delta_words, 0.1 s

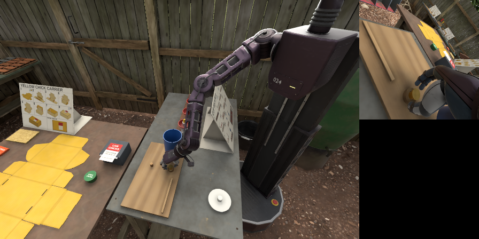R -65 716 474, -1 99 14, -99 0 -11, 34, tips 12 16 104, 20 63 105, 5 62 105, -8 34 56, -18 33 50. Base. Camera 758, -2 65 76, 100 3 0

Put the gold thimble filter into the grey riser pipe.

R right 0 tipaway 0 close 4t500505500i500495500m500494500r500499500l500500500 B500500500
